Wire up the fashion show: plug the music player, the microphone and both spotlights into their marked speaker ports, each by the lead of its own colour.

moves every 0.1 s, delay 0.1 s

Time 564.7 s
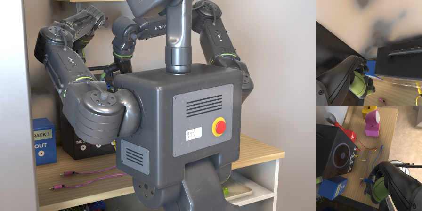C515 R457585621427566519568565533000t518534607i519554608m507545563r490544555l478542550e536532640 L425581653504600503590498456011t517472606i518434608m506456575r490460566l479461560e430545566

R495522505502499492500
R494531506502498489500
R493539506502498488500
R492543507503499488500
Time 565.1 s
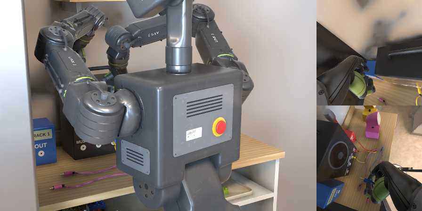C515 R455595623435574519574557536000t518534607i519554608m507545563r490544555l478542550e529535640 L425581653504600503590498456011t517472606i518434608m506456575r490460566l479461560e430545566

R491545509503498488500e469518497
R491545509503498488500t501515491i504484488
R489544511504497487500t501518489i504482486
R487543513505497486500t502521487i505479483
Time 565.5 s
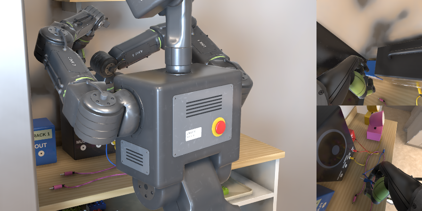C515 R452616628449583521582540540000t518534607i519554608m507545563r490544555l478542550e516543639 L425581653504600503590498456011t517472606i518434608m506456575r490460566l479461560e430545566

R485542514505497486500t501518489i504482486
R484541513506497487500t502521487i505479483
R486539509506498488500t503523485i506477481
R489536506505499491500t503526482i506475478
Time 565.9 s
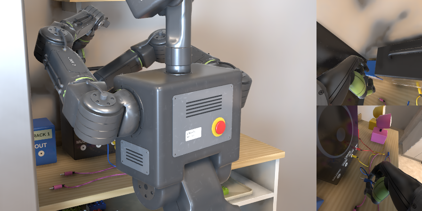C515 R447633633464590525586522545000t518534607i519554608m507545563r490544555l478542550e501555635 L425581653504600503590498456011t517472606i518434608m506456575r490460566l479461560e430545566

R490529508504500492500t503528479i507474475e480531488
R490521511503501493500e485533491
R491512512502501495500t503524483i506476479m500500499e490528494
R493505511502501497500t502520487i505479483m500501498r500501499l500501499e495522497
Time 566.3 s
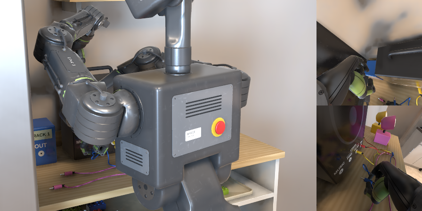C515 R441649638479593531588504547000t518535606i519554608m507545563r490544555l478542550e492569629 L425581653504600503590498456011t517472606i518434608m506456575r490460566l479461560e430545566

R496501506501501498500t501516491i504482487r500501498
R499499501t500512493i503485489r500500499
Rm500500501
hold
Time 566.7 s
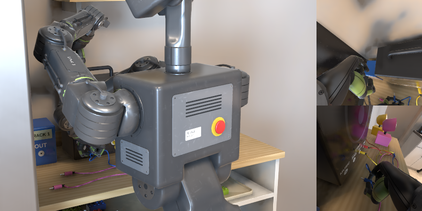C515 R439651642483593533589500546001t518534607i519554609m507546561r490544554l478543549e490574628 L425581653504600503590498456011t517472606i518434608m506456575r490460566l479461560e430544566

Rt501513492r500500501l501499501
hold
R501499500
R501499501
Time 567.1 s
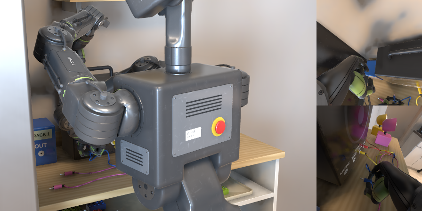C515 R439651641483593533589500546001t518534607i519554608m507546562r490544555l478542550e490574628 L425581653504600503590498456011t517472606i518434608m506456575r490460566l479461560e430544566

hold
R501498499
hold
hold
R496500509499500500500e499508501
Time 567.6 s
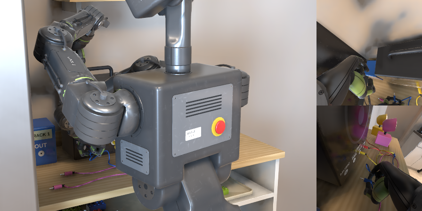C515 R439651642483593533589500546001t518534607i519554608m507546562r490544555l478542550e490574628 L425581653504600503590498456011t517472606i518434608m506456575r490460566l479461560e430544566

R491501519498501499500e499516499 Le501503502
R490501522497501499500e498520498
R490500521498501499500t501515491i503484488m500499501e495517494
R494500514499501499500e496513494
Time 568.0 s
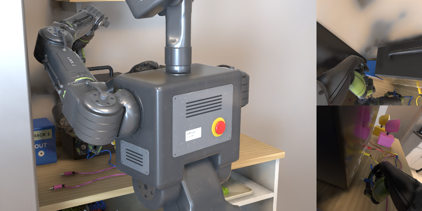C515 R436651648485594530589500545001t518534607i519554608m507546562r490544555l478542550e490579628 L425581653504600503590498456011t517472606i518434608m506456575r490460566l479461560e430545566

R497499506e498508496
R498499503t501515492e499507497
R498499503t501513493i503485490e498505496
R499499503502500501500e500505498
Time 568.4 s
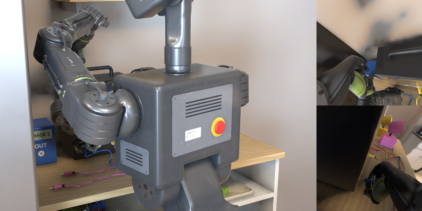C515 R434652653486595529590500544000t518534607i519554608m507545563r490544555l478542550e489583627 L425581653504600503590498456011t517472606i518434608m506456575r490460566l479461560e430545566

R499499503e499506498
R499499502502500501500t502517490i504483487e499505498
Rt502519488i504480484
Rt503522486i506478482
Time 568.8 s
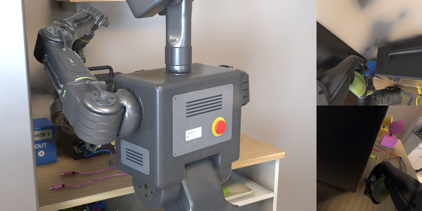C515 R434652654485594531590500544000t518534607i519554608m507545563r490544555l478542550e489585626 L425580653504600503590498456011t517472606i518434608m506456575r490460566l479461560e430545566

Rt503524484i506476480
R500498501t504528479i507474475
R499498503501500501500
R497497506501501501500
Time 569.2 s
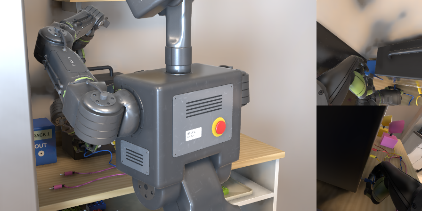C515 R433652654485594531590500544000t518534606i519554608m507545563r490544555l478542550e489585626 L425581653504600503590498456011t517472606i518434608m506456575r490460566l479461560e430545566

R495496509501504501500e493508490
R495496509501506501500e489510486
R494496510501507501500e487509481
R494496510501506501500t505526480i508472474
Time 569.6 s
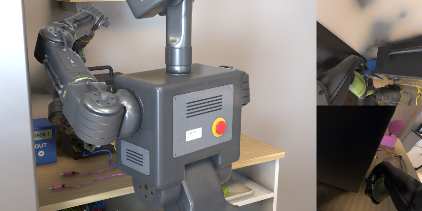C515 R432652656486594532592500540000t517536606i519555609m507545563r490544555l478542550e487587623 L425580653504600503590498456011t517472606i518434608m506456575r490460566l479461560e430545566

R498497509501504500500
R500497507502501500500
R503497504501498500500
R505497501501495501500
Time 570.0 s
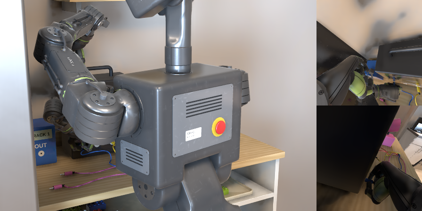C515 R430652657488593534594499535000t517536606i519555609m507545563r490544555l478542550e484589617 L425581653504600503590498456011t517472606i518434608m506456575r490460566l479461560e430545566

R506498499501494501500e512501517
R507498497500495500500
R506498497500497500500
hold
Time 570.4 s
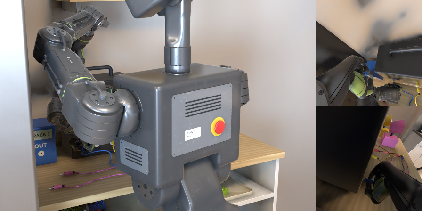C515 R431652657485593533591500542000t518535607i519555609m507545563r490544555l478542550e488589624 L424581654504600503590498456011t517472606i518434608m506456575r490460566l479461560e430545566

hold
hold
R504498499
hold
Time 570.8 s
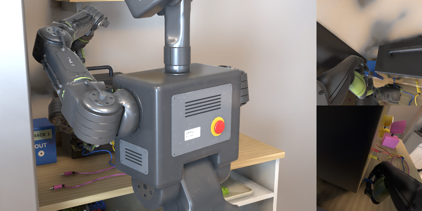C515 R431652657484593533590500544000t518535607i519555609m507545563r490544555l478542550e489589625 L425581653504600503590498456011t517472606i518434608m506456575r490460566l479461560e430545566

hold
R503498499500502500500 L502500506503502500500
R502498499499503500500 L502500515505504499500
R501498499 L502498521506506499500
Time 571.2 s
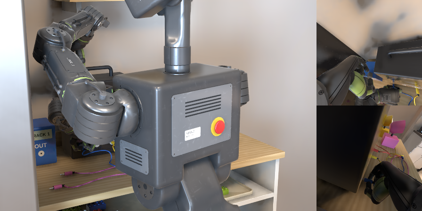C515 R431652657485593533591500542000t518535607i519555609m507545563r490544555l478542550e489589625 L425581655504600506589499454011t517472606i518434608m506456575r490460566l479461560e430545566

R501498500499502499500 L502497524506508499500
R500498500499502499500 L502505518506508499500
R499498500499503500500 L501514510506507500500
L499516503504505500500
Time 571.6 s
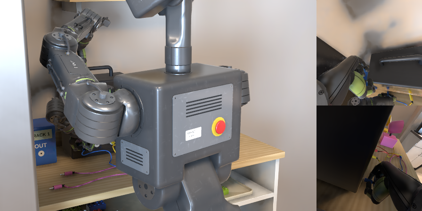C515 R431652656487594531592499540000t518535607i519555609m507545563r490544555l478542550e487589622 L425582665507599513583502444011t517472606i518434608m506456575r490460566l479461560e433549569

L500514500502503500500
L501513499
L502513499e497504499
L501510499
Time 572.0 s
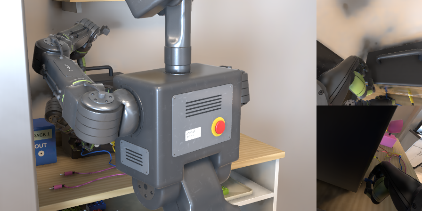C515 R431652656488594531592500539000t518536606i519555609m507545563r490544555l478542550e486589620 L425589666507598516581504441011t517472606i518434608m506456575r490460566l479461560e428552568

R501497500 L500507499
L501507499
L501509499500500500500
hold
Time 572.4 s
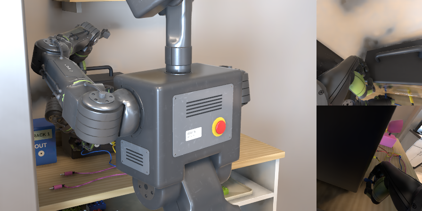C515 R431652656487594531592500539000t518535607i519555609m507545563r490544555l478542550e486589620 L425591665507598516581504441011t517471605i518434608m506456575r490460566l479461560e427553567

Lt501501503
L500508500
Lt501502503
Lt500502504
R500499501502500501500 L500510500
R499499502503500501500 L500511500
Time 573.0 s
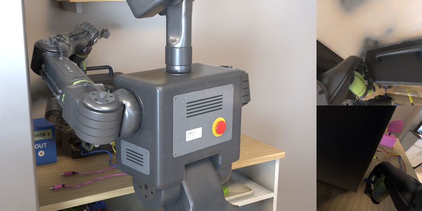C515 R431652656487594531592500539000t518535606i519555609m507545563r490544555l478542550e485589620 L425591665508598517581504441011t518471605i518434608m506456575r490460566l479461560e427553567

R499499503503501501500 L500513500t500503505
R498499504503501501500 L500515500
R496499506503503501500
R494498509502505501500 Lt499505506
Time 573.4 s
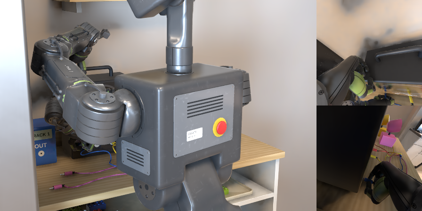C515 R430652657487593535593499537000t517536606i519555609m507545563r490544555l478542550e485590619 L425591665508598517581504441010t518470605i518434608m506456575r490460566l479461560e427553567

R494498510501505501500 L500515500i499501500
R495498509500503501500t506525482i508471473e480505461 Lt498506506
R497498508t506526480i507471475e486504470 L500515501t498508506
R499499506501500500500e495500488 Lt497509506e498509500
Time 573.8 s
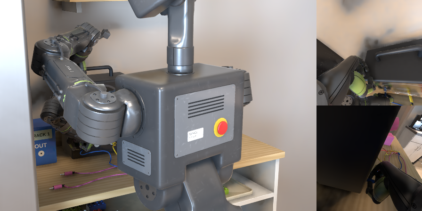C515 R429652658488593535595500531000t515538605i518558609m507545563r490544555l478542550e479592606 L426591665507598517581504442008t519468605i517434608m506456575r490460566l479461560e427553567

Re499500499 Lt497510507
Lt496511507
Lt496512507
Re502500506
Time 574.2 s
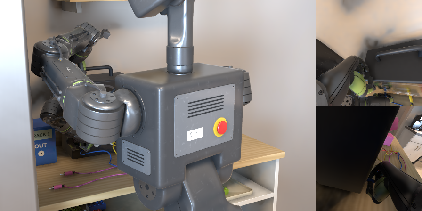C515 R429652658489593536595500531000t515538605i518558609m507545563r490544555l478542550e477592603 L425591665508598517581504442008t519468605i517434608m506457575r490460566l479461560e426554567

R499499507503499501500e509498525 Lt495513507i500501500
R500499506505498501500 Li500500499
R502499506506497502500 Lt494514506i500500499
R501499507507498503500 Li500499500
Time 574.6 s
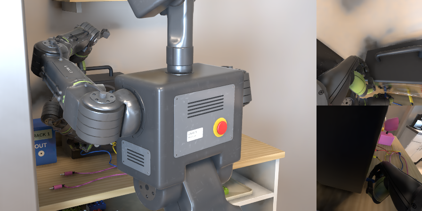C515 R429652658487590540595500532000t514539605i518558609m507545563r490544555l478542550e481591611 L425591665508598517581504442009t519469606i517434607m506457575r490460566l479461560e426554567

R500500507509498503500 Lt494513505i500500501
R499499509508499502500
R498498510 Lt494512505
R498498509 Lt497506502i501504498m500500499l500500499
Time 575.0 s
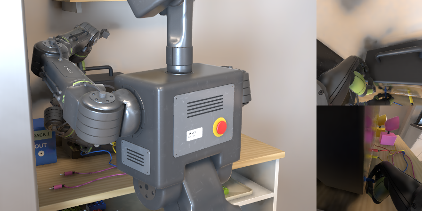C515 R428652659483585549594499535000t514539605i518559609m507545563r490544555l478542550e484591617 L425591665508598517581504442011t518472605i518434608m506457575r490460566l479461560e427554567

Lt499493499i502513494m501500497r500500497l500500498
R500499506 Lt501484495i504520489l501500497
R503499503500498501500e507502512 Lt501483495i503517490m500500497r500500497
R504499500500497500500e512502516 L496511503t499507506i498488506m500500502r500500502l500500502
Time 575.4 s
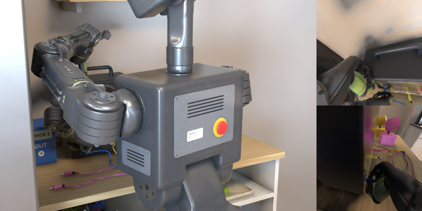C515 R429652659482585549594500535000t514539605i518558609m507545563r490544555l478542550e484592616 L427592664508598517581503441000t518464600i521450600m507457572r490460563l479461557e427554567

R505500498500497500500e510500515 L494510505t499511508r500500502l500500502
R505500497 Lt499511509i497485507r500500502
Lt499509508i498491504r500500501
Lt499507507i498493502
